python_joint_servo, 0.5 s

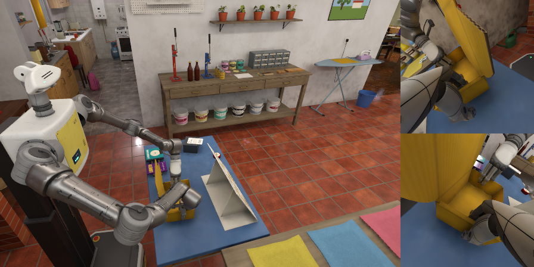R joints 59 38 -83 85 94 -51 -41, 574 -113 806, -13 -20 -97, -7 98 -19, 4, tips 18 47 133, 25 68 136, 6 68 135, -11 68 130. L joints 29 38 -44 102 70 -70 -39, 535 137 832, -5 7 -100, -3 100 7, 41, tips 14 -24 134, 26 -82 136, 6 -82 136, -11 -32 91. Torso joints 832. Base. Camera 570 -867 1821, 11 83 -54, 99 -13 0
right.servo_j([1.034, 0.664, -1.453, 1.487, 1.646, -0.893, -0.714])
right.gripper.move(0.004)
right.move_thumb(0.018, 0.047, 0.133)
right.move_index(0.025, 0.068, 0.136)
right.move_middle(0.006, 0.068, 0.135)
right.move_ring(-0.011, 0.068, 0.130)
left.servo_j([0.514, 0.657, -0.777, 1.786, 1.215, -1.221, -0.683])
left.gripper.move(0.041)
left.move_thumb(0.014, -0.024, 0.134)
left.move_index(0.026, -0.082, 0.136)
left.move_middle(0.006, -0.082, 0.136)
left.move_ring(-0.011, -0.032, 0.091)
torso.move(0.832)
base.move(0.000, 0.000, 0.000)

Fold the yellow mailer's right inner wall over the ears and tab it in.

right.servo_j([1.034, 0.669, -1.457, 1.495, 1.638, -0.892, -0.708])
right.gripper.move(0.000)
right.move_thumb(0.018, 0.073, 0.121)
right.move_index(0.022, 0.047, 0.128)
right.move_middle(0.006, 0.059, 0.131)
right.move_ring(-0.011, 0.064, 0.129)
left.servo_j([0.520, 0.677, -0.777, 1.791, 1.226, -1.252, -0.668])
left.gripper.move(0.031)
left.move_thumb(0.015, -0.024, 0.134)
left.move_index(0.025, -0.077, 0.135)
left.move_middle(0.006, -0.077, 0.135)
left.move_ring(-0.011, -0.033, 0.091)
